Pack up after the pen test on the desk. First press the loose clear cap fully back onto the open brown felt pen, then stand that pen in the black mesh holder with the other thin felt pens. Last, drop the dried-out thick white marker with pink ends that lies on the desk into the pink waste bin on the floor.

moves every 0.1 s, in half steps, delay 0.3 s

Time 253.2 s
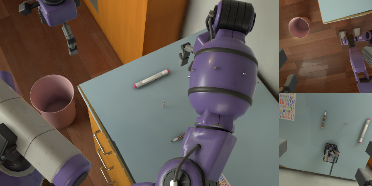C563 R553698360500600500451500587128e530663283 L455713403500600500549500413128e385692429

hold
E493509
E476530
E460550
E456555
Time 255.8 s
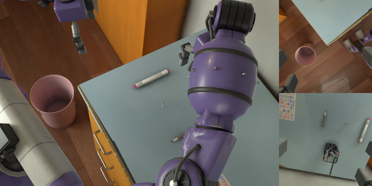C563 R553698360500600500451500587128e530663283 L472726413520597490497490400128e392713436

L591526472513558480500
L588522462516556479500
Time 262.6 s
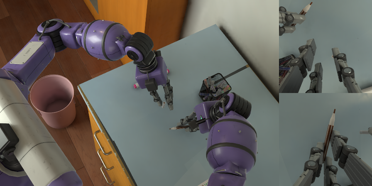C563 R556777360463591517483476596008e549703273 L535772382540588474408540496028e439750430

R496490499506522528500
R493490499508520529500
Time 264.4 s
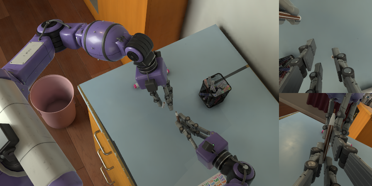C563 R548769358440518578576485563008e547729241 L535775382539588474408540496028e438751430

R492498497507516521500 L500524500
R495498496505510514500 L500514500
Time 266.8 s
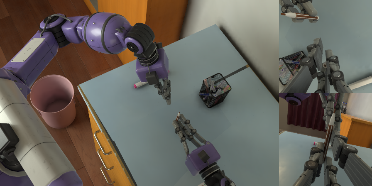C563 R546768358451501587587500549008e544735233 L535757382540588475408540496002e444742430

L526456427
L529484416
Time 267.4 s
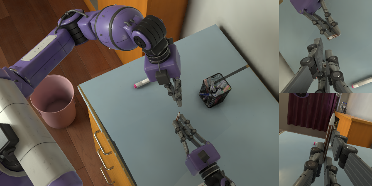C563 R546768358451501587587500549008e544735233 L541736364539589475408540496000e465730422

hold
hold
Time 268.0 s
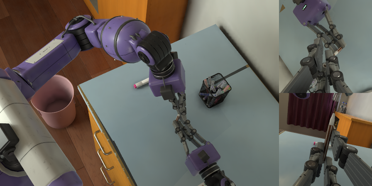C563 R546768357451501587587500549008e544735233 L543739359540588475408540496000e466732420

L502512501
L500512500
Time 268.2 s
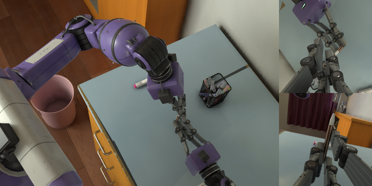C563 R546768358451501587587500549008e544735233 L543740358546587483411546500000e466732421

L500514500
L499516502
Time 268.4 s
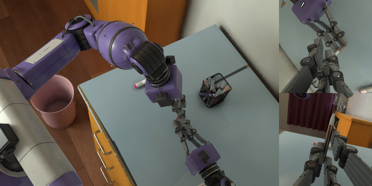C563 R546768358451501587587500549008e544735233 L543741358546587483412547500000e466733421

L499516502
L500514500
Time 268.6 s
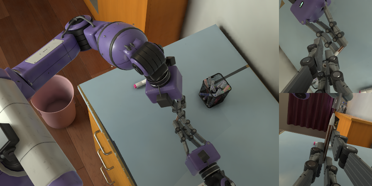C563 R546768358451501587587500549008e544735233 L543742358546587483412547500000e466733421

L500512500
L500512500
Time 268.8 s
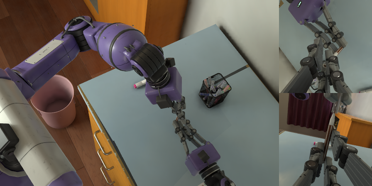C563 R546768358451501587587500549008e544735233 L543744358546587483412547500000e465734421

hold
L500502500
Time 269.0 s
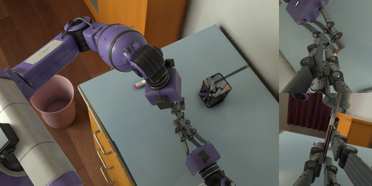C563 R546768358451501587587500549008e544735233 L543746358546587483412547500000e464735421

hold
hold
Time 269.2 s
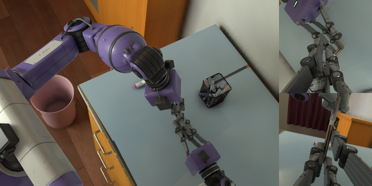C563 R546768358451501587587500549008e544735233 L543747358546587483412547500000e464736421

L500506500
L500514500
L500518500
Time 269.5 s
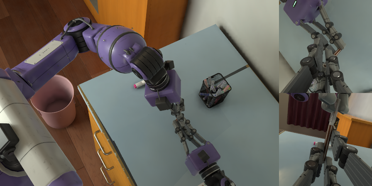C563 R546768358451501587587500549008e544735233 L543747358546587483412547500000e464736421

L500518500
L500522500
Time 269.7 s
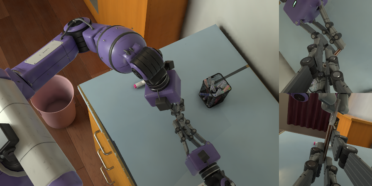C563 R546768358451501587587500549008e544735233 L543747358546587483412547500000e464736421

L500526500
R499490502504500501500
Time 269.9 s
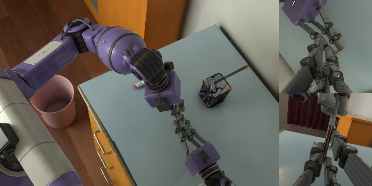C563 R546769357451501587587500549008e544735233 L543749358546587483412547500000e464737421

hold
R499486502
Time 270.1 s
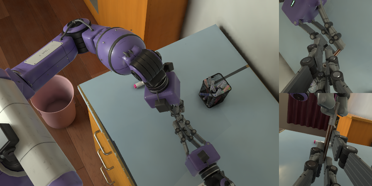C563 R546770357451502587587501549008e544735233 L543750358547587483412548500000e463738421

hold
hold
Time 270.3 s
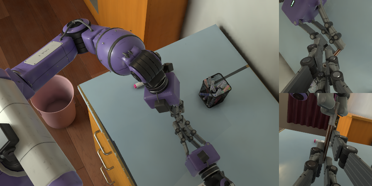C563 R546770357451502587587501549008e544735233 L543750358547586483412548500000e463738421

L500512500
L498502499
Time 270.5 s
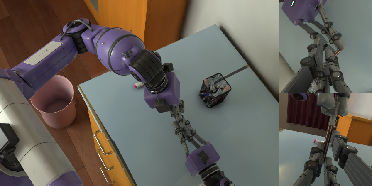C563 R546770357451502587587501549008e544735233 L543750358547586483412548501000e463738421

L500498500
L500498500
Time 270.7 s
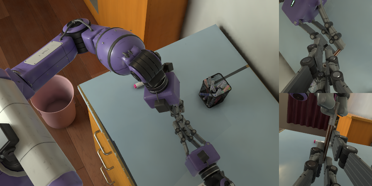C563 R546770357451502587587501549008e544735233 L543749358547586483412548501000e463738421

hold
hold
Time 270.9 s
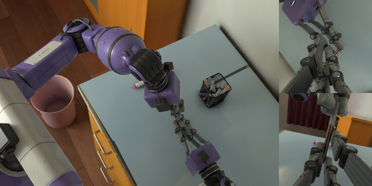C563 R546768358451501587587500549008e544735233 L543748358547587484412548500000e464737421

R501504498500500500530
hold
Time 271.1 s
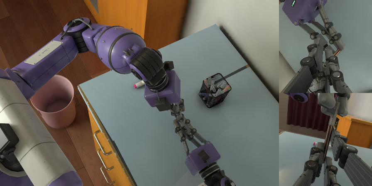C563 R546768358451500587587500549008e544735233 L543748358547587483412547500000e464736421

hold
hold
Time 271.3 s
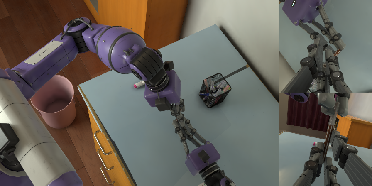C563 R546768358451500587587500549008e544735233 L543748358546587483412547500000e464737421

hold
hold
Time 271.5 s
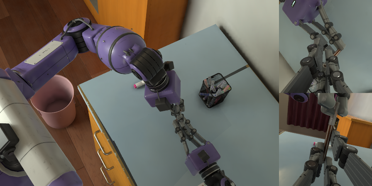C563 R546768358451501587587500549008e544735233 L543748358546587483412547500000e464737421

hold
hold
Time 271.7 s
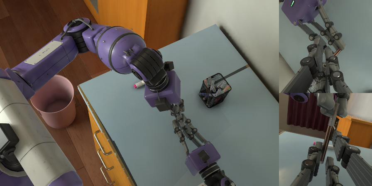C563 R546768358451500587587500549022e544735233 L543748358546587483412547500000e464737421

R502502494 L499496502
R515500471 L492480519
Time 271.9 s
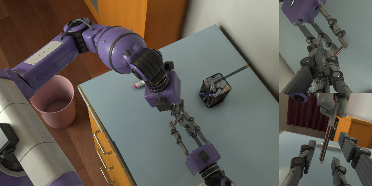C563 R546768358451500587587500549039e544735233 L543748358546587483412547500000e464737421

R531500443e491484470 L491464541
R543500422e490478467 L505454555
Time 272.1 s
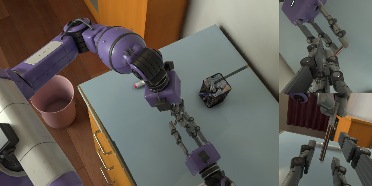C563 R546768357451500587587500549039e544735233 L543748358546587483412547500000e464737421

R548500416e487480465 L525450562
R545500426e488486470 L542456566
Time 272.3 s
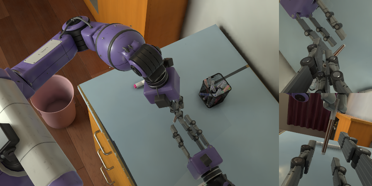C563 R549768353451500587587500549039e543734232 L542745361546587483412547500000e463736422

R534500443e492492481 L551466568
R516500469e496496492 L556480571
